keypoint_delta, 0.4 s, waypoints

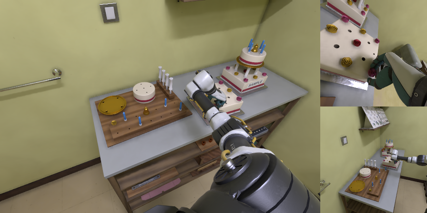R 301 606 633, 1 100 0, 99 -1 17, 34, tips 15 22 124, 24 71 125, 6 71 125, -10 42 59, -22 41 54. Base. Head -41 44. Camera 717, 0 70 72, 100 0 0

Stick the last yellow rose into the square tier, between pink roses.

R498464500493499499502500501t500498500i500503500m500503500r500497504l500499504 B500500500 E500500
